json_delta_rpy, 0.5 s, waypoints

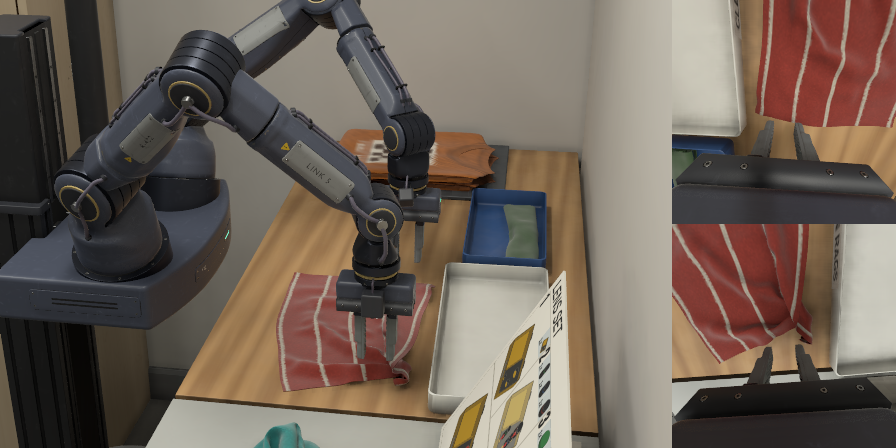R 502 -274 62, 0 -1 -100, 100 1 0, 32. L 508 58 61, 0 -1 -100, -100 1 0, 28. Base. Camera 703 -1640 893, -17 90 -41, 98 18 -1

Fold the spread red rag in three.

{"right": {"position": {"x": -149.9, "y": -7.3, "z": 6.6}, "rotation": {"roll": 0.4, "pitch": 0.2, "yaw": 0.0}, "grip": 0.33}, "left": {"position": {"x": -156.3, "y": -10.0, "z": 6.4}, "grip": 0.28}, "base": {"forward": -0.2, "left": 0.0, "turn_left": 0.0}}
